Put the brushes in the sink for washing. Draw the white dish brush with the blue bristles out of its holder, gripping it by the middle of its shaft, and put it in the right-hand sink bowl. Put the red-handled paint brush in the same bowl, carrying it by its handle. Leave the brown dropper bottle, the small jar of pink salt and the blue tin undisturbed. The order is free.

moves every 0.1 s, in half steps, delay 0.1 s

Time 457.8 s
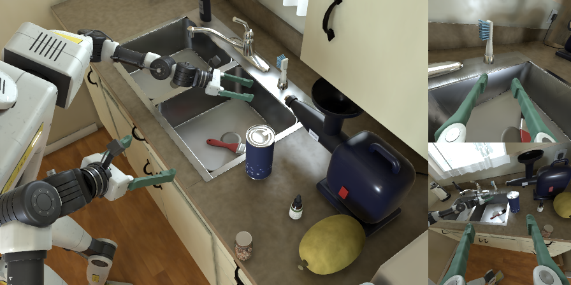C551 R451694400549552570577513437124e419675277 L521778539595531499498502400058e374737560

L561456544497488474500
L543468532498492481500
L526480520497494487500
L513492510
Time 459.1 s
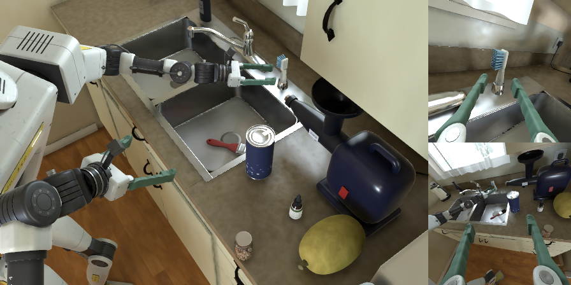C551 R451694400549552570577513437124e419675277 L541769549599513506506500400058e387748552

L544506501
L534504501
L527504502
hold
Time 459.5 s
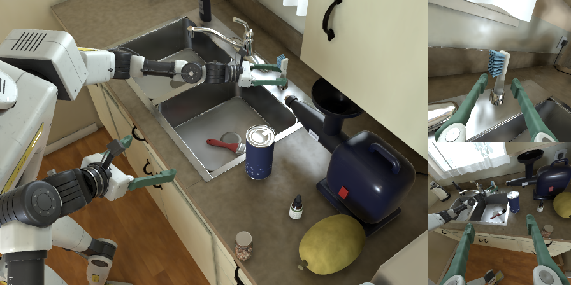C551 R451694400549552570577513437124e419675277 L550771549599514506506500400058e397749548

L503500500
L500498500
L500498500500500500460
L500500500500500500460
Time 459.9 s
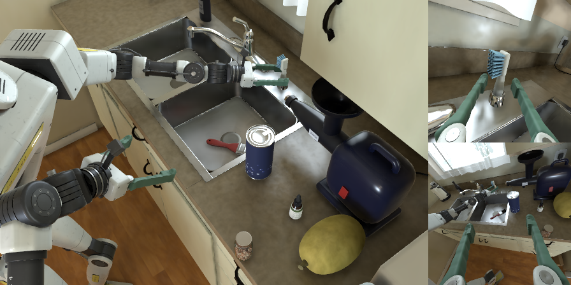C551 R451694400549552570577513437124e419675277 L552771549599514506506500400058e399749547

L500500500500500500460
L500500500500500500460
L500498500500500500462e499506496
hold
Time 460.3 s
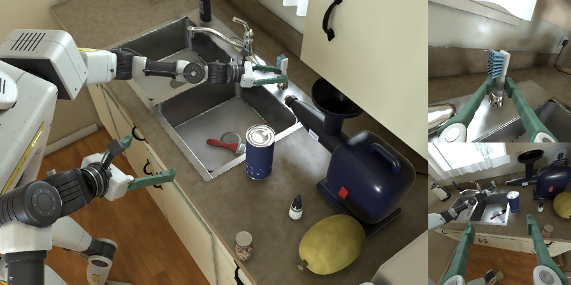C551 R452694400548552570577513437124e419675277 L551771549599514506506500400022e399749547

L500500500
hold
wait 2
L500486500
L500468500
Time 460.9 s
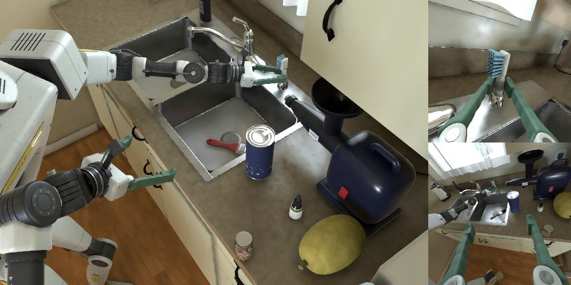C551 R451694400548552570577513437124e419675277 L551771549599514506506500400021e399750546

L500454500
L498450501
L493448495501504507500
L484454487504508517500
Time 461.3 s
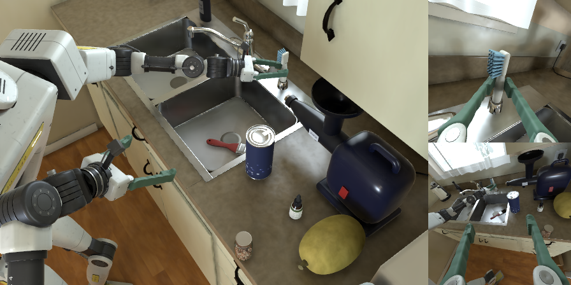C551 R451694400548552570577513437124e419675277 L551762549599514506506500400021e398747549

L475470479506510526500
L469488474507512531500
L467500475507514535500
L467504475506514536500
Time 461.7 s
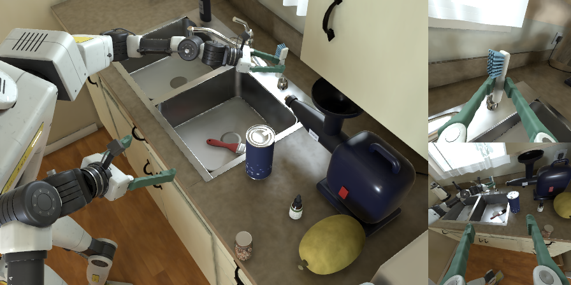C551 R451694400548552570577513437124e419675276 L547756545595530501500504400021e397734558

L467508475506514536500
L463512476506514536500
L458512480507514535500
L453516483509514537500
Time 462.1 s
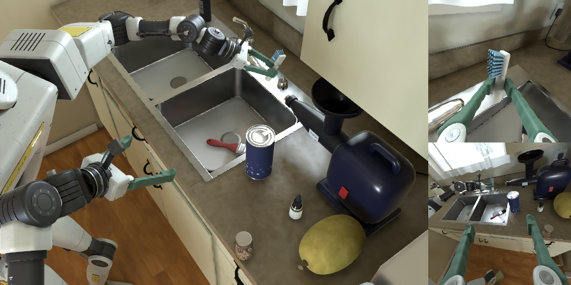C551 R452694400548552570577513437124e419675277 L540757539585553494488508401021e400720563

L450524486507514538500
L447528491506514536500
L441534493506514536500
L435538496506512536500
